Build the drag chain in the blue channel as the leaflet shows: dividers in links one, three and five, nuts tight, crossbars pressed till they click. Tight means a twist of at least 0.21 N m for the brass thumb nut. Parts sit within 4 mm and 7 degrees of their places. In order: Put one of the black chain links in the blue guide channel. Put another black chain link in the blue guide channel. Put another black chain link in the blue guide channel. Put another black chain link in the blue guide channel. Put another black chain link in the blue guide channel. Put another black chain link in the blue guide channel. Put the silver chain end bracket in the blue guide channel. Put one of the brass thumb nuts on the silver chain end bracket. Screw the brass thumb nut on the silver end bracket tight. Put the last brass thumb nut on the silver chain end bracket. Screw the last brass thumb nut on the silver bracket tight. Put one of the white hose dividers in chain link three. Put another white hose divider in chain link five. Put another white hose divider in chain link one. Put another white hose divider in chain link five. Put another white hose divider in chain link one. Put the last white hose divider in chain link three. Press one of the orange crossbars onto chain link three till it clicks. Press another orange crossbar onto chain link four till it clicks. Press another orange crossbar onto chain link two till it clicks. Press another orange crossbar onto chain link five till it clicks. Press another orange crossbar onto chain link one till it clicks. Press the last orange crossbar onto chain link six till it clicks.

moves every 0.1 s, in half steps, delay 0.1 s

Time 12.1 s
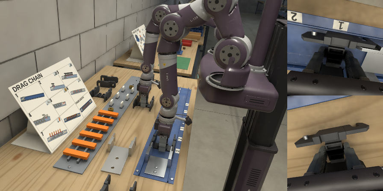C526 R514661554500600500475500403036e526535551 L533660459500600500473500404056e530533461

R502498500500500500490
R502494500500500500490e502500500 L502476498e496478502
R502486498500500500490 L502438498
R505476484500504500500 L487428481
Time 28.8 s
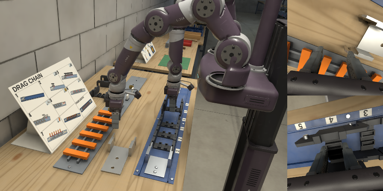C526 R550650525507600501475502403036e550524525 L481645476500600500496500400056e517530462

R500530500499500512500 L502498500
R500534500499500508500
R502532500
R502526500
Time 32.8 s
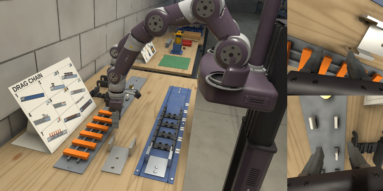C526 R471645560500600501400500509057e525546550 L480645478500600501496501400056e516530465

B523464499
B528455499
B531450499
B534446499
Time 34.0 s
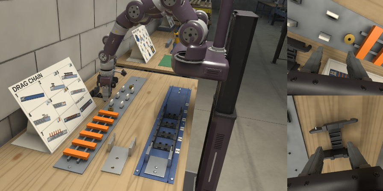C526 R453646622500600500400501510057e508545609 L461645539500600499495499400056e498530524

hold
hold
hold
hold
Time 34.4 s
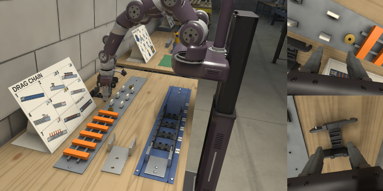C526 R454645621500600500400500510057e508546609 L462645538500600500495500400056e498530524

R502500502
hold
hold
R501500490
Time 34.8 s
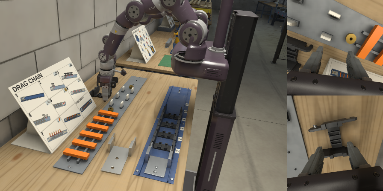C526 R454645621500600500400500510057e508546609 L462645539500600500495500400056e498530524

R499510486
R499534490500498500500
R500558498
R502568500
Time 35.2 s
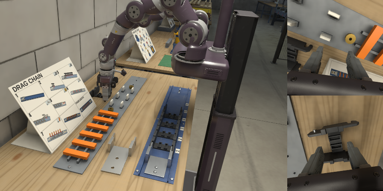C526 R453653619501600500400501509057e507553608 L462645539500600500495500400056e498530524

R502562500
R502538500
hold
hold
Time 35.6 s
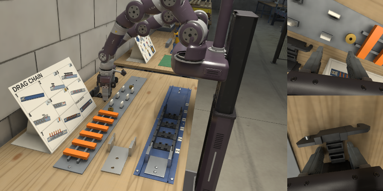C526 R453662620501600500400501509057e507562608 L462645539500600500495500400056e498530524

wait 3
R502498500
R504498500
R504498500
hold
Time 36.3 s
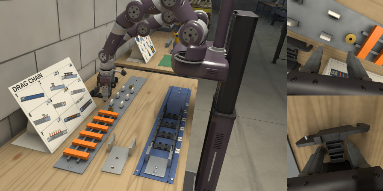C526 R453662620500600500400500509057e508562608 L462645539500600500495500400056e498530524

hold
R502498500500500500460
R502498500500500500460
R502498500500500500460
R502496498500500500490
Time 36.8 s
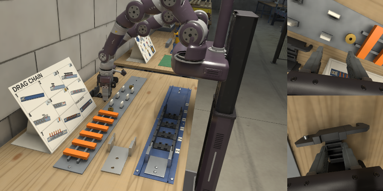C526 R453662620500600500400500509036e508562608 L462645539500600500495500400056e498530524

R502492498500500500490 L497500514500502500500
R502484498500500502490 L487502539500506500500
R516474503500496502500 L479504565500512500500
R537466511500486500500 L473504582500516500500
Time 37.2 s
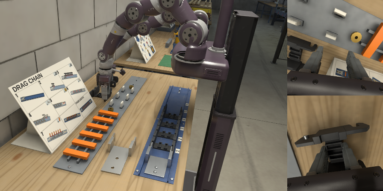C526 R454659620499600500400499508036e508558608 L459646546501600500490500400056e497533529

R561460517500476498500 L471504590502516500500
R579460520500466498500 L471504592502516502500
R591460521500462498500 L473504586502516502500
R592462523500460496500 L476504574502514502500
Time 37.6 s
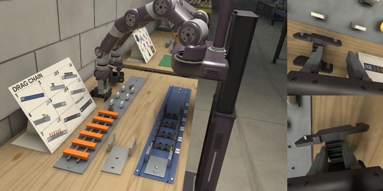C526 R469651624499600500401499485036e513540612 L452647565501600499479499402056e495543539

R586466523500462496500 L481504557502510500500
R579470518500468498500 L487502537502506500500
R563476513500474498500 L492500519502504502500
R545482510500482498500
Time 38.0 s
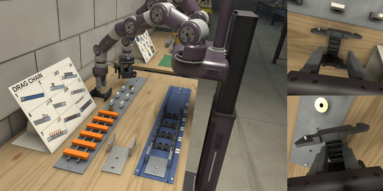C526 R485645629499600500407499462036e520529615 L449648574501600499474499404056e495550543

R526490506500490498500 L502498500
R510494501500496498500
hold
hold
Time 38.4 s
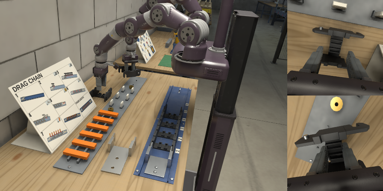C526 R488644630500600500409500458036e521527616 L449648575500600500473500404056e495550543

hold
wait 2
R502498498 L500496496
hold
L500498498
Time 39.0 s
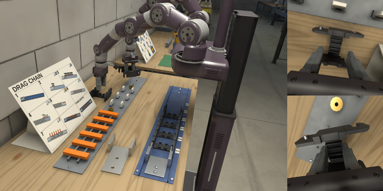C526 R488645630500600500409500458036e521527616 L448648574500600500473500404056e495550543

hold
hold
L504516496e494506504
Re498502500 L506534496e492520505
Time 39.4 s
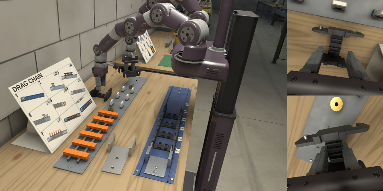C526 R488645630500600500409500458036e521527616 L448649574500600500473500404056e494550543

L506546496
L504548496
L502540496
L502526498
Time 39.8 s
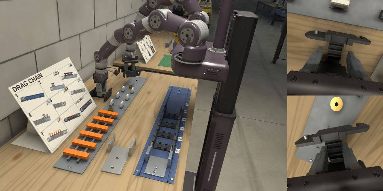C526 R488645630500600500409500458036e521527616 L449659574501600499473500404056e494559543

L502512498
hold
hold
L502498498
L502498498500500500460
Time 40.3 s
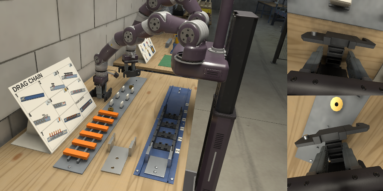C526 R488645630500600500409500458036e521527616 L449661574500600500473500404056e494560543

L502498498500500500460
L502498498500500500460
L502498498500500500465
L502492496
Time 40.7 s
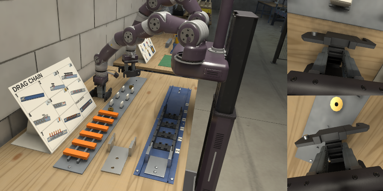C526 R488645630500600500409500458036e521527616 L449661574500600500474500404035e494561543

L511466493
L525440486
L556432472498500498500
L586444459
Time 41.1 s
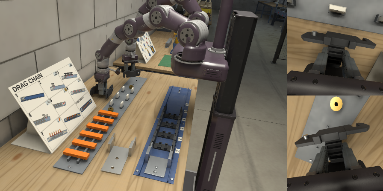C526 R488645630500600500409500458036e521527616 L455652571500600500473500404035e496546543

L600462450496500496500
L605478446494500494500
L607486446494500494500
L607488446494500496500
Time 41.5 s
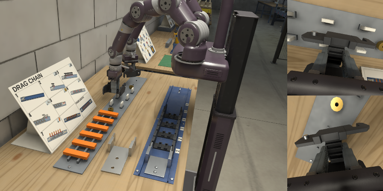C526 R488645630500600500409500458036e521527616 L476646561502600498473498404035e504529541

L609488446494500496500
L609488446
L609488446496500496500
L607488446496500494500
